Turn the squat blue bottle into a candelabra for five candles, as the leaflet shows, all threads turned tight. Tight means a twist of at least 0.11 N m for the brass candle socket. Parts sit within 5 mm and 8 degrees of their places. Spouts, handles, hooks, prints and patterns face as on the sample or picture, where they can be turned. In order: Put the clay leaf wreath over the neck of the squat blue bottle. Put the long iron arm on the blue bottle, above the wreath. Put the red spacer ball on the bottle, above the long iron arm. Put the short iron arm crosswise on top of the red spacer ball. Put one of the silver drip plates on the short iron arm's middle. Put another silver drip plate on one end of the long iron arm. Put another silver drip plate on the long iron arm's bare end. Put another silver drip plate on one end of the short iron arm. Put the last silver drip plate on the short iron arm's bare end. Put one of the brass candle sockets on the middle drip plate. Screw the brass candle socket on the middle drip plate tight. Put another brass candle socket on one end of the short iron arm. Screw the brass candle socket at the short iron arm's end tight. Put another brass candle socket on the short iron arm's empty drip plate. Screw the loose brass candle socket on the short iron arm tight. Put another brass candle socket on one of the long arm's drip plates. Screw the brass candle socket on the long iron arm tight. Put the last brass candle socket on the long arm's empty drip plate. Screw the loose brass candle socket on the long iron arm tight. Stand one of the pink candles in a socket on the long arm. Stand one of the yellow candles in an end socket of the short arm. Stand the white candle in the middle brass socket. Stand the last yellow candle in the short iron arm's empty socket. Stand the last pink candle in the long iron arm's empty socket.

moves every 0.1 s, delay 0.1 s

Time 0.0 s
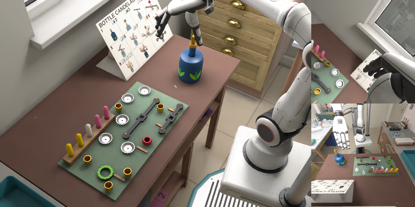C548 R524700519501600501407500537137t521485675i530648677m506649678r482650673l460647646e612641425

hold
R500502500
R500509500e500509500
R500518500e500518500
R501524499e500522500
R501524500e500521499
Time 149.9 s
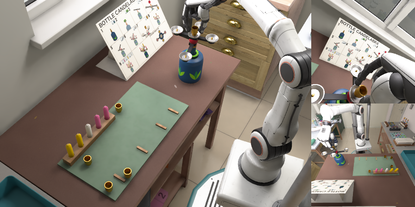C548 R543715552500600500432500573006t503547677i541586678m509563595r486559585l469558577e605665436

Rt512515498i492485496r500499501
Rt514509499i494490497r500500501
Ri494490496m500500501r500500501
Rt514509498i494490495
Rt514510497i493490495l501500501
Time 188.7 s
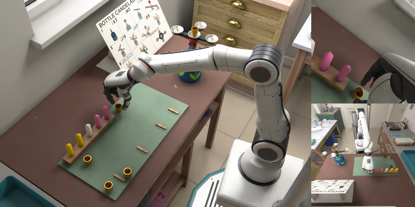C548 R462771496500600499415501552023t521535676i521597678m509562605r486557593l470555585e581669445

R501506500
hold
hold
Rt500501500i500498500
Rt500504500i500495500
Ri500495500
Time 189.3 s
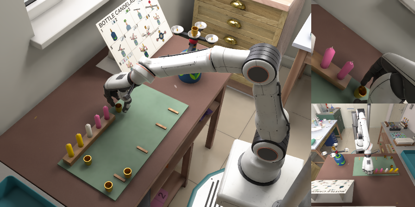C548 R462774496500600499415500553023t521535676i521597678m509562605r486557593l470555585e580669445

Rt500504501i500494500
Rt500503501i500494500
Rt500504500i500494500
Rt500506500i500494500
Rt500503499i500497499
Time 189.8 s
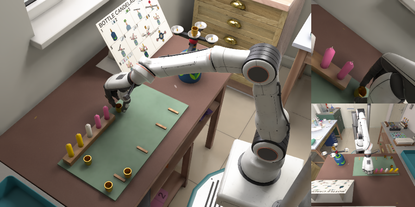C548 R462774496500600499415500553014t521541677i522589679m509562605r486557593l470555585e580669445

Rt501508498i501492498m500500498r500500499l500500498
Rt501514496i502487496m500499495r500500496l501500496
Rt502516495i503485495m500500495
Rm500500495r500500496l501501496
Rt501516496i502484495m500500496r500500496l501501496
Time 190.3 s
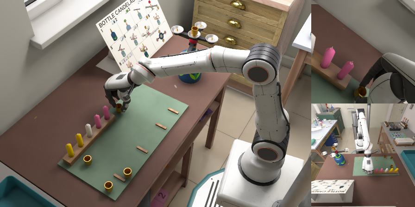C548 R462774496500600499415500553011t521543677i522587678m509562601r486557590l470556581e580669445

Rm500500496r499500496
Rm500500496r499501496l500501497
Rm500500496r500501496l500501497
Rm500500496r500501496l500501497
Rm500500496r500501497l500501497
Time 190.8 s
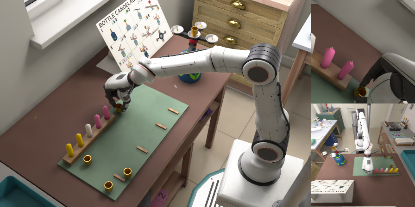C548 R462775496500600499415500553011t521543677i522587678m509562595r486558584l470557576e580669445

R502499500
Rm500501497r499502498l500501498
hold
hold
R501492500m500501499r500502499
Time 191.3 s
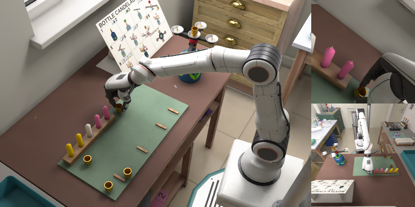C548 R462775496500600499415500553011t521543677i522587678m510563589r486560580l469559572e580669445

R501484501501501500500
R502476502501502500500
R506470504500505500500
R514464513500510500500
R522463521500514500500
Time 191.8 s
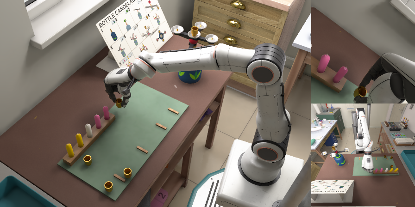C548 R463765497500600500417500556012t521543677i522587678m510564589r486561579l469559572e583668444

R526463527500517500500
R527465528500517499500
R528466529500517499500
R529467529500517499500
R530468529500517499500
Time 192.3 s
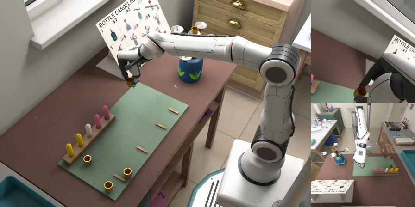C548 R476746511499600500438500578012t521543677i522587678m510564589r486561579l469559572e592666441

R529469530501517498500
R529470530501517498500
R530470531500518499500
R531470531500518499500
R531471531501517498500
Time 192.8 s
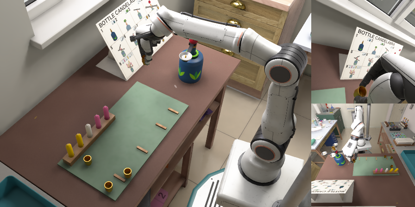C548 R492729527499600499466500594012t521543677i522587678m510564589r486561579l469559572e596665441

R530472531501517498500
R531472532500517499500
R531474532500517499500
R532475534500517498500
R531478533500517498500
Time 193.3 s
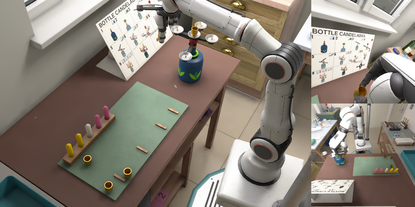C548 R509714544499600500499500600012t521543677i522587678m510564589r486561579l469559572e593666445

R530482531501516499500
R526488526501513499500
R522494521500510499500
R513502514500507499500
R507506507501505499500
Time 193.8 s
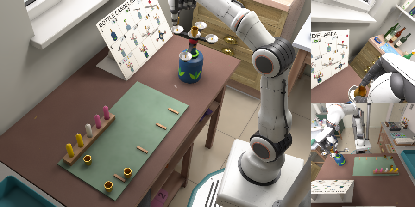C548 R524706559499600499525501597012t521543677i522587678m510564589r486561579l469559572e589668452

R502506501
hold
hold
hold
hold
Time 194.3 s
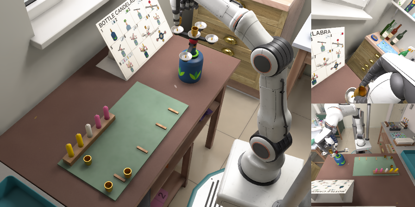C548 R526708561500600500529500596012t521543677i522587678m510564589r486561579l469559572e589668453

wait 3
R500501499
R500503499
R500504500
R501504500
R501505500
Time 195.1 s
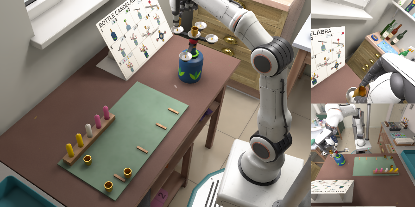C548 R525709561500600500529500596012t521543677i522587678m510564589r486561579l469559572e589668453

R501505499
R500505499
R500504499
R501505499
R501505500
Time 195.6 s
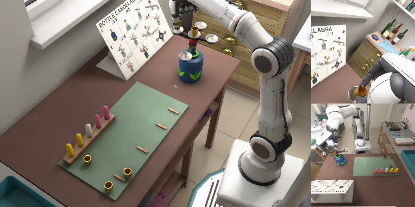C548 R525713561500600500529500596012t521543677i522587678m510564589r486561579l469559572e589668452

R501504500
R501504499
R501503499
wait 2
R500501500t500508498i501492498
R499500500t500499500i500499500
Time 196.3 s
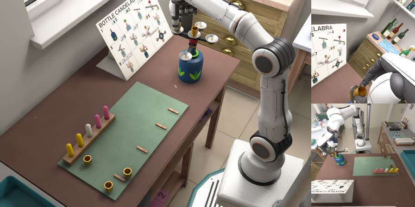C548 R525715561500600500529500596012t521543677i522587678m510564589r486561579l469559572e589668452

Ri500501500
Rt501499500i500502500
Rt501499500i500502500
Rt500498500i499503500
Rt500495500i500505500m500498506r500498505l501498505
Rt500504500i501496500m499498517r500496514l501496513
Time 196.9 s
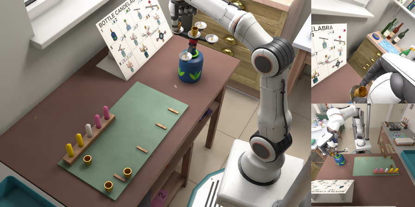C548 R525715561500600500529500596016t521540677i522590678m510564589r486561579l469559572e589668452

Rt500507500i501494500
Rt500506500
Rt500502499
Rt500507498i500493498m500500499l500501499
Rt501512497i501487496m500499495r500500496l501501496
Rt501516496i502484495
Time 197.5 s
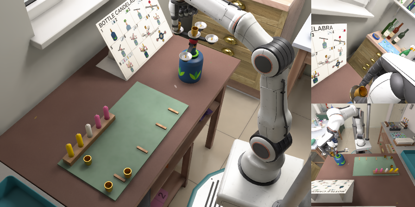C548 R525715561500600500529500596012t521542677i522588679m509562605r486557593l470555585e589668452

Rt501516496m500500495r500500496l501501496
Rm500500495r500500496l501501496
Rt501516496r500501496
Rm500500496r500501496l500501497
Rm500500496r500501496l500501497
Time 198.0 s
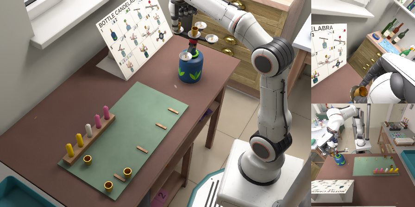C548 R525715561500600500529500596011t521543677i522587678m509562597r486557587l470557578e589668452

hold
Rm500500496r499501496l500501497
hold
Rm500501497r499502498l500501498
hold
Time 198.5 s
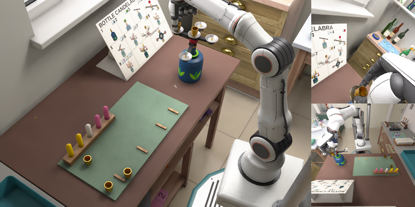C548 R525715561500600500529500596011t521543677i522587678m509562592r486559581l469559574e589668452

Rm500502498r500502499
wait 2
Rt501508498i502492498m500499502r500499502l500500501
Rt500496500i500504500m500499504r500499503l500499503
Rt498495500i502505500m500499505r500499504
Rt491498500i507502500m500500504r500499503l501499503
Rt485503500i514497500m500500503r500499503
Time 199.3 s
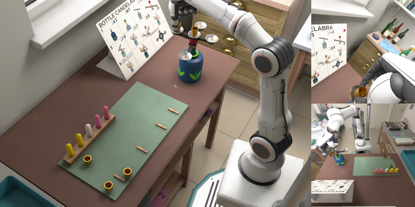C548 R525715561500600500529500596016t521540677i523590678m509563593r486559583l469558575e589668452

Rt483508500i516492500m500500502l501500502
Rt489510500i511491500m500500502r500500502
Rt499511500i502490499m500500502l501500502
Rt508514499i494487497r500500502
Rt512515498i492485495m500500501
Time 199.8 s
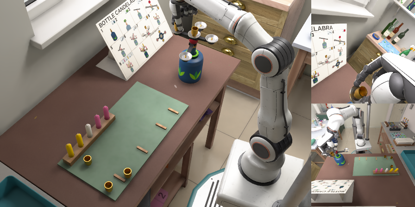C548 R525715561500600500529500596002t502549677i541581678m509563597r486559587l469558578e589668452

Rt514510499i494490496m500500501
Rt514509499i494490496
Rt515509498i494490496m500500501l500500501
Rt514511497i493490495
Rt515512496i493489495r500500501
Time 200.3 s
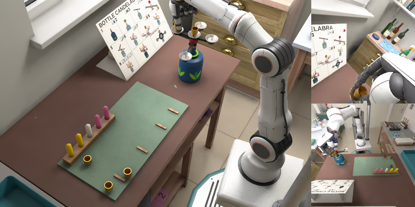C548 R525715561500600500529500596003t507547678i536580679m509563598r486559588l470558579e589668452

Rt515514496i493488495
Rt514515495i494487495m500500501
Rt513517495i495486495
Ri497485495
Rt502500499i497502499
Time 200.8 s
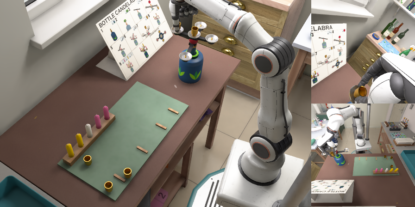C548 R525715561500600500529500596011t519542677i525585679m509563600r486559589l469558580e589668452

Rt500497499i499505500
Rt499496499i500505500
Rt494498500i505503500
Rt487502500i512499500
Rt483507500i516494500
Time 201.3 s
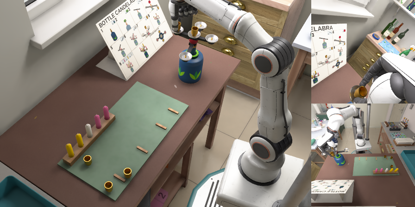C548 R525715561500600500529500596017t520538677i524591678m509563600r486559589l469558580e589668452

Rt486509500i514491500
Rt494510500i505490499
Rt505512499i497488497
Rt511515499i492485496
Rt514510499i493490497
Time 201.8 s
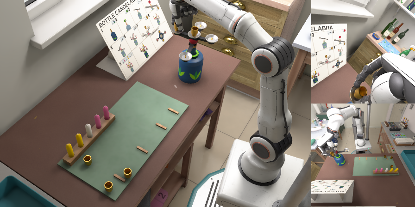C548 R525715561500600500529500596000t503549677i539578677m509563600r486559589l469558580e589668452

Rt514510499
Rt514510498
Rt514511497i494490495
Rt514512497i493490495
Rt515514496i493489495
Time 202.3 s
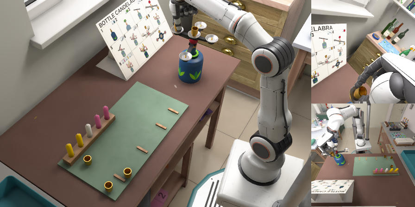C548 R525715561500600500529500596005t508546677i535581679m509563600r486559589l469558580e589668452

Rt514515495i494488495
Rt513516495i495487495
Rt511517495i496486495
Rt504500500i496502500
Rt502498499i498504500
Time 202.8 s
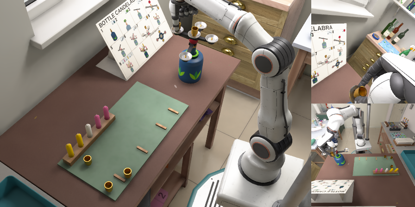C548 R525715561500600500529500596011t520542677i524586678m509563600r486559589l469558580e589668452

Rt500496499i499505500
Rt497497500i502503500
Rt490500500i509500500
Rt484505500i515496500
Rt484509500i516492500
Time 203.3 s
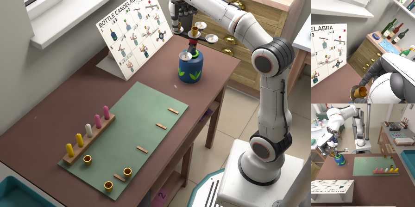C548 R525715561500600500529500596017t517538677i526590679m509563600r486559589l469558580e589668452

Rt491510500i509491500
Rt501511499i500489498
Rt509514498i493486496
Rt512515498i492485495
Rt514510500i494490497
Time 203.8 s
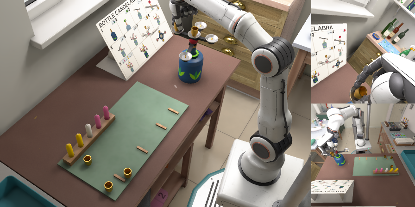C548 R525715561500600500529500596000t503550677i539578678m509563600r486559589l469558580e589668452

Rt515509499i495491496
Rt515510498i494491496
Rt514511497i493490495
Rt514513496i493489495
Rt514514495i493488494
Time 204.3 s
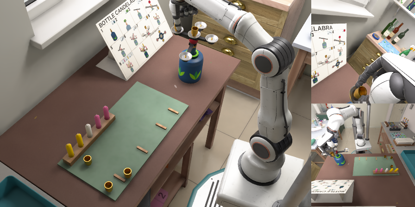C548 R525715561500600500529500596006t510546678i533582679m509563600r486559589l469558580e589668452

Rt513515495i494487495
Rt513517495i496486495
hold
Rt503499500i498502500
Rt501496499i499505500
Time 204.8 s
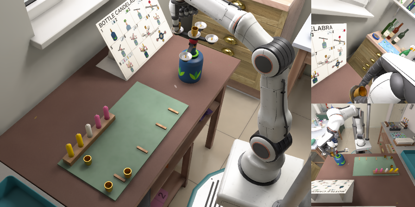C548 R525715561500600500529500596011t520542677i523586678m509563600r486559589l469558580e589668452

Rt499496499i500505500
Rt493498500i506502500
Rt486503500i513498500
Rt483508500i516493500
Rt487510500i512491500
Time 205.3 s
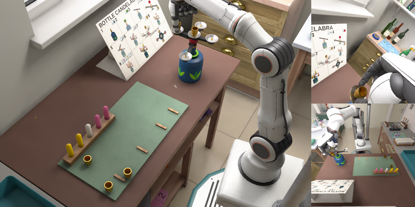C548 R525715561500600500529500596017t514539677i529590679m509563600r486559589l469558580e589668452

Rt497510500i504490499
Rt507513499i496487497
Rt512515498i492485495
Rt514510499i494490497
hold
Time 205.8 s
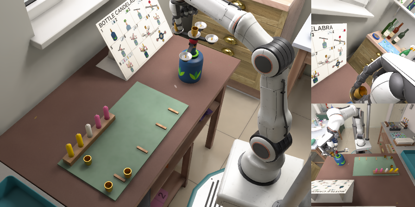C548 R525715561500600500529500596000t504550677i538578678m509563600r486559589l469558580e589668452

Rt514510498i494490496
Rt514511497i493490495
Rt514512496i492490494
Rt515513496i493489495
Rt514515496i494487495
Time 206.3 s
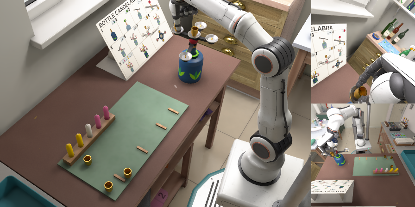C548 R525715561500600500529500596007t510545677i532583678m509563600r486559589l469558580e589668452

Rt513516495i495486495
Rt511517495
Rt504500499i497501500
Rt501498499i499504500
Rt500497499i500505500
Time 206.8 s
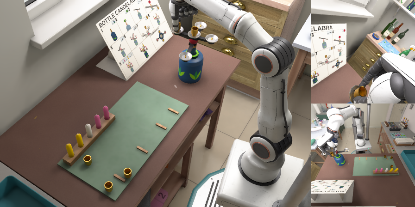C548 R525715561500600500529500596013t521541677i522587678m509563600r486559589l469558580e589668452

Rt496498500i504503500
Rt489501500i511500500
Rt483506500i515495500
Rt484509500i514491500
Rt492510500i507491499
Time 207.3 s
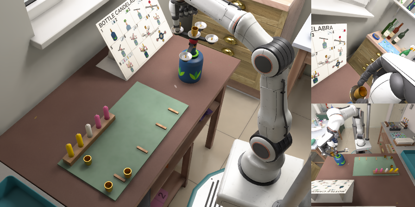C548 R525715561500600500529500596014t510541677i533589679m509563600r486559589l469558580e589668452

Rt504512500i499488498
Rt511514499i493486496
Rt513514498i493486496
Rt514509499i494490497
Ri494491496
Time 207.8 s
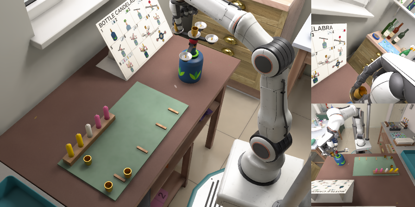C548 R525715561500600500529500596000t504550677i538578678m509563600r486559589l469558580e589668452

Rt515510498i494491495
Rt515511497i493490495
Rt515512496i493489495
Rt515514496i493488495
Rt514516495i494487495
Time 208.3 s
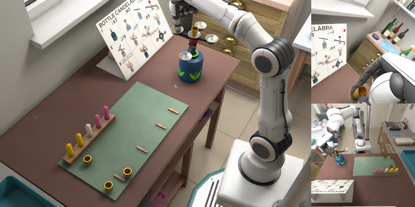C548 R525715561500600500529500596008t511544677i531584679m509563600r486559589l469558580e589668452

Rt513517495i496486495
hold
Rt501499499i498503500
Rt499496499i499506500
Rt497496499i501505500
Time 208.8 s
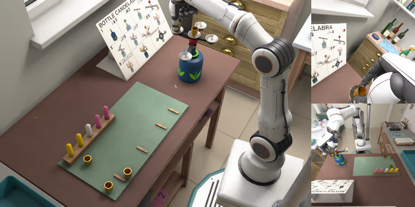C548 R525715561500600500529500596012t522542677i522586678m509563600r486559589l469558580e589668452

Rt492499500i508502500
Rt485504500i514496500
Rt483509500i516492500
Rt489510500i511491500
Rt499511500i502490499
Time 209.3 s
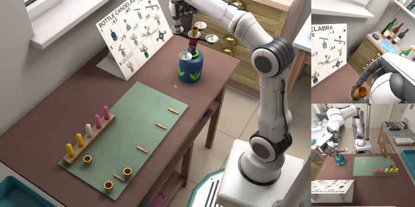C548 R525715561500600500529500596012t506542677i537587679m509563600r486559589l469558580e589668452

Rt508513499i495487497
Rt512515498i492485495
Rt514510499i494490496
Ri494491496
Rt514510498i494491496
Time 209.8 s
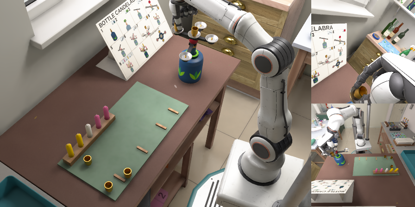C548 R525715561500600500529500596000t505550677i538578678m509563600r486559589l469558580e589668452

Rt514511497i493490495
Rt515512496i493489495
Rt515514496i493488495
Rt514516495i494487495
Rt512517495i495486495
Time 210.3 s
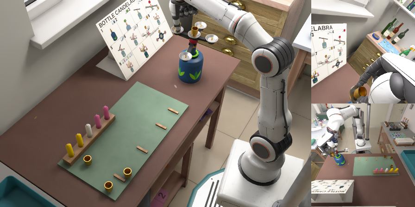C548 R525715561500600500529500596009t514543678i530584679m509563600r486559589l469558580e589668452

hold
Rt502500499i497502500
Rt501497499i499505500
Rt500496499i500506500
Rt495498500i505503500
